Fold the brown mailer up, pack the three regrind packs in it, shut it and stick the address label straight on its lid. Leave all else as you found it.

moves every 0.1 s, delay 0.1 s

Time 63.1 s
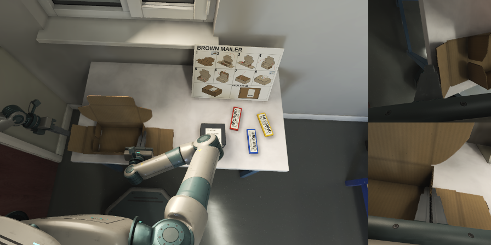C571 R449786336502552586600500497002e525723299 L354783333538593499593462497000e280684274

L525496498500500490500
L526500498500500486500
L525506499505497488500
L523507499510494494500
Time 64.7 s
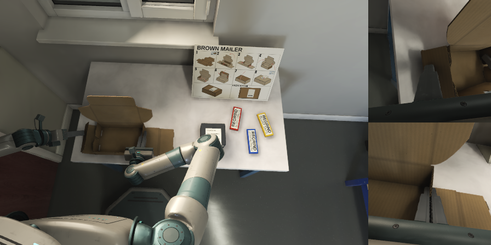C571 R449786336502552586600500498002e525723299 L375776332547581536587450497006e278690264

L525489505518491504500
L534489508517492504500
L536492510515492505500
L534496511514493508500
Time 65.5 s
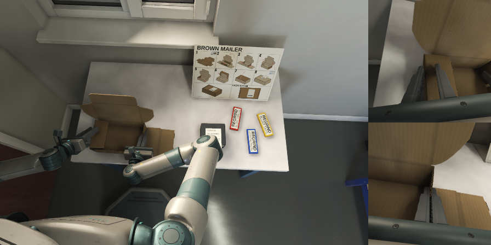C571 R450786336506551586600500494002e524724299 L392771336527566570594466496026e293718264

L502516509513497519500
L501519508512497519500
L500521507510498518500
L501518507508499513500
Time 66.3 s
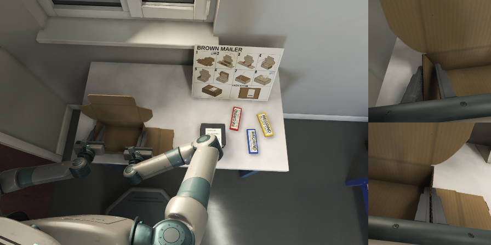C571 R449786336504551586600500496002e524724299 L394781342504553585600499496027e310734265

L499502501
hold
L499501501500500501490
L496502503500500502490
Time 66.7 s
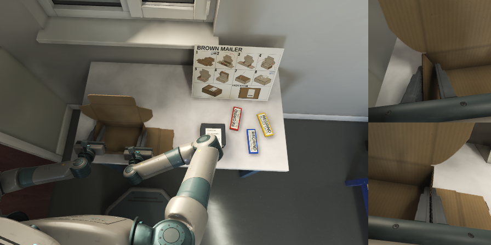C571 R449786336504551586600500496002e524724299 L394782342504553585600499496027e310734265

L494503505500501503490
L494503506500500504490
L493504505500499505491
L495503504500499505493
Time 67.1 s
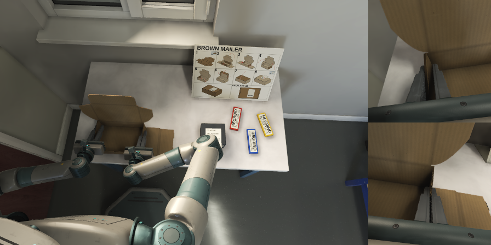C571 R449786336504551586600500495002e524724299 L393782343504553585600501494015e309733265

L496503503500498504493
L497502503501498503494
L497502503501498503495
hold
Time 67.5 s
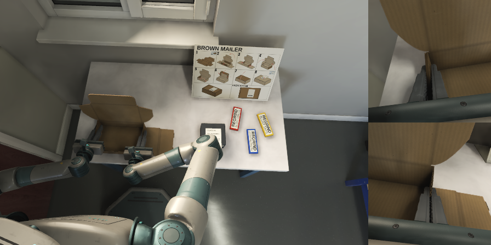C571 R449786336504551586600500495002e524724299 L392782343504553584600502494009e309733265

hold
hold
L498507502501498503508e507504505
L498512502
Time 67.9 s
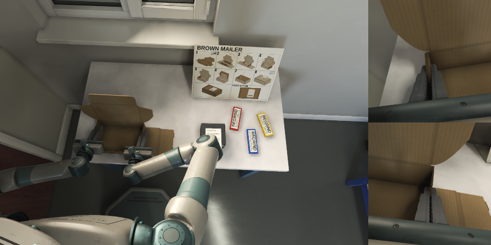C571 R449786336505551586600500495002e524724299 L392783343504553585600502493009e308733265

L498518502
L498523501500498503508
L498524501
L498523501
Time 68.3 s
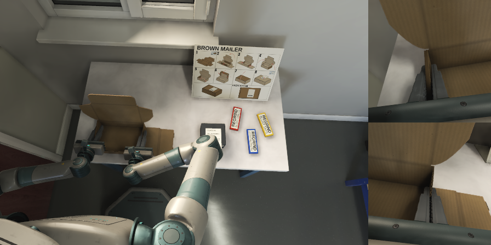C571 R449786336504551586600500495002e524724299 L392785343504553585600503494011e309733265

L498520502
hold
hold
hold
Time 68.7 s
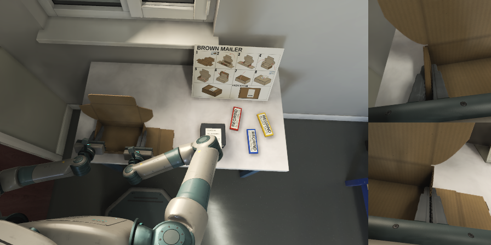C571 R449786336505551586600500495002e524724299 L392787343503557582600503494011e310733266

hold
R500500500500500500500
hold
hold
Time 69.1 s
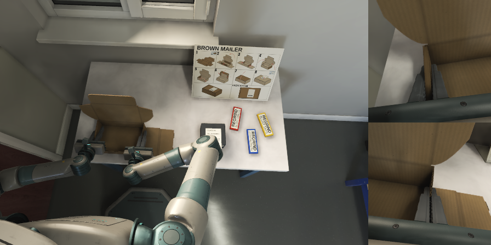C571 R449786336505551586600500495002e524724299 L392788343503558581600503494010e310733266

hold
R500500500500500500516
hold
hold
hold
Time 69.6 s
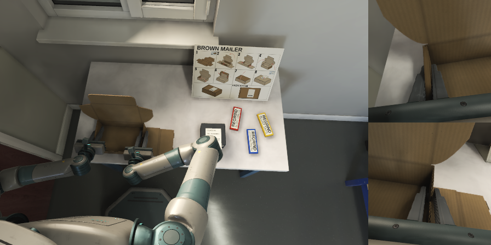C571 R449786336505551586600500495018e523724299 L392788343503558581600503494010e310733266

hold
R500492497493498500500 L498509504
R499484492486498501500 L498506504
R499477490480498502500e515474515 L498505504
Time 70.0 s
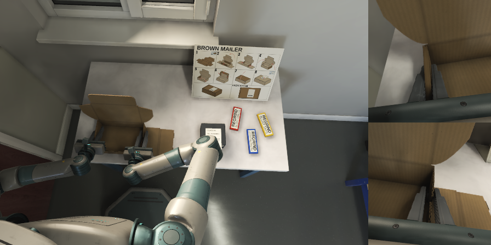C571 R449786336505553585600499495018e524724299 L392788343503558581600503494010e310733266

R499476491477499501500
R500476492477500501500
R500476493477501501500
R500477493477501501500e508472514
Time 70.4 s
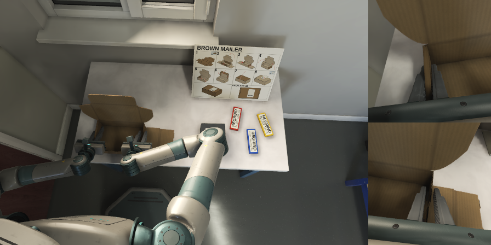C571 R449778333502573569600500497018e529715304 L392788343503558581600503494010e310734266

R501477494477501501500
R500483495483500501500
hold
R500497498497500500500
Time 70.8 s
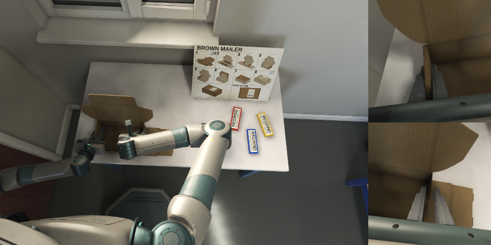C571 R449770331502588548600500496018e532706308 L392788343503558581600503494010e310733266

hold
hold
R520499498493501500482
R539499497486502500500
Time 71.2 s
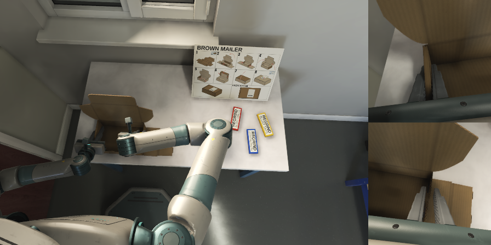C571 R449769330502589545600500496018e532705309 L392788343503558581600503494010e310733266

R555502496482502501500e555475483
R558507495481501502500
R558512496482501502500
R557515496482500501500
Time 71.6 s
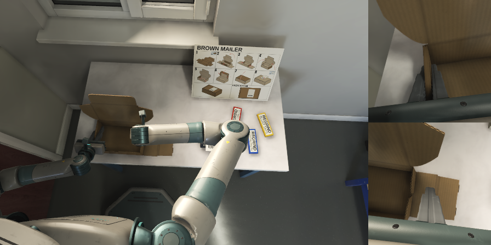C571 R464770329502596528600500494000e547698304 L392788343503558581600503494010e309733266

R555516496483500501500
R551516496484500501500
R540516497488500501500e521491484
R527518498492500500500
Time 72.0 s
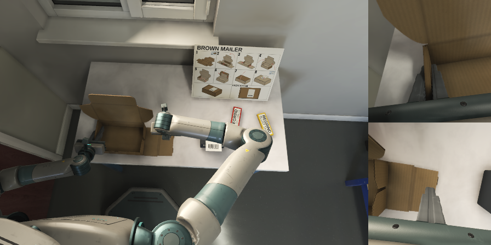C571 R484776328500600508600500494000e562693295 L392788343503558581600503494010e309733266

R515523498
R509529499498500500500
R504529499
R501524500
